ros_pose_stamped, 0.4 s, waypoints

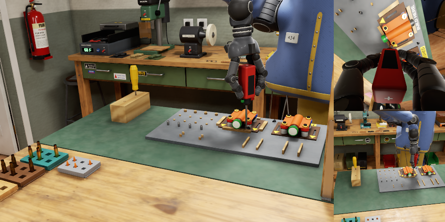R 593 65 157, 4 15 -99, -98 18 -1, 36, tips 0 -29 177, 15 29 178, -15 29 178. Camera 1516 794 515, -59 -74 -34, -77 64 -6
pose: {position: {x: 0.5931, y: 0.0652, z: 0.1570}, orientation: {x: -0.638, y: 0.766, z: 0.044, w: 0.061}}
gripper: {position: 0.0360}
thumb: {thumb_x: 0.0000, thumb_y: -0.0293, thumb_z: 0.1768}
index: {index_x: 0.0152, index_y: 0.0291, index_z: 0.1776}
middle: {middle_x: -0.0152, middle_y: 0.0293, middle_z: 0.1777}

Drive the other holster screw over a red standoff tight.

pose: {position: {x: 0.5887, y: 0.0749, z: 0.1574}, orientation: {x: -0.638, y: 0.766, z: 0.045, w: 0.061}}
gripper: {position: 0.0211}
thumb: {thumb_x: 0.0000, thumb_y: -0.0074, thumb_z: 0.1697}
index: {index_x: 0.0152, index_y: 0.0137, index_z: 0.1734}
middle: {middle_x: -0.0152, middle_y: 0.0124, middle_z: 0.1727}
